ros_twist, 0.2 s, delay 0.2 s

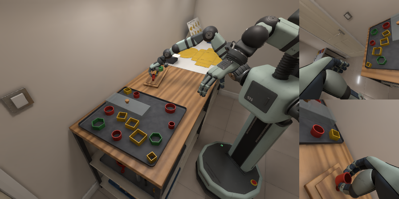R 502 -582 945, 1 0 -100, 88 -48 1, 20, tips 12 23 104, 20 56 105, 5 55 105, -8 36 47. L 519 39 1224, 0 0 -100, -100 0 0, 81, tips 13 10 103, 18 -89 104, 3 -89 105, -11 -90 102. Base. Camera 895 395 1547, -27 -73 -63, -94 35 0

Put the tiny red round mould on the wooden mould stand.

right_twist: {linear: {x: -0.002, y: -0.021, z: -0.017}, angular: {x: 0.00, y: 0.00, z: 0.00}}
right_gripper: {position: 0.006}
right_thumb: {thumb_x: 0.000, thumb_y: 0.000, thumb_z: 0.000}
right_index: {index_x: 0.000, index_y: 0.000, index_z: 0.000}
right_middle: {middle_x: 0.000, middle_y: 0.000, middle_z: 0.000}
right_ring: {ring_x: 0.000, ring_y: 0.000, ring_z: 0.000}
left_twist: {linear: {x: 0.000, y: 0.000, z: 0.000}, angular: {x: 0.00, y: 0.00, z: 0.00}}
left_gripper: {position: 0.081}
left_thumb: {thumb_x: 0.000, thumb_y: 0.000, thumb_z: 0.000}
left_index: {index_x: 0.000, index_y: 0.000, index_z: 0.000}
left_middle: {middle_x: 0.000, middle_y: 0.000, middle_z: 0.000}
left_ring: {ring_x: 0.000, ring_y: 0.000, ring_z: 0.000}
cmd_vel: {linear: {x: 0.000, y: 0.000}, angular: {z: 0.00}}
